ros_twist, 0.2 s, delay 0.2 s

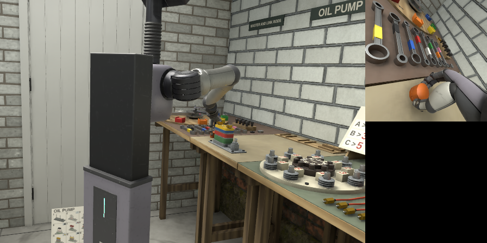R 608 40 877, 0 -1 -100, 100 7 0, 32, tips 13 17 105, 20 61 106, 5 61 106, -8 34 55. Base. Camera -843 -846 1203, 79 60 -16, 61 -79 6

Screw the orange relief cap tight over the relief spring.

twist: {linear: {x: 0.002, y: 0.002, z: 0.025}, angular: {x: 0.00, y: 0.00, z: 0.00}}
gripper: {position: 0.015}
thumb: {thumb_x: 0.000, thumb_y: 0.017, thumb_z: -0.005}
index: {index_x: -0.001, index_y: -0.020, index_z: -0.001}
middle: {middle_x: 0.000, middle_y: -0.018, middle_z: -0.005}
ring: {ring_x: 0.000, ring_y: 0.000, ring_z: -0.007}
cmd_vel: {linear: {x: 0.000, y: 0.000}, angular: {z: 0.00}}
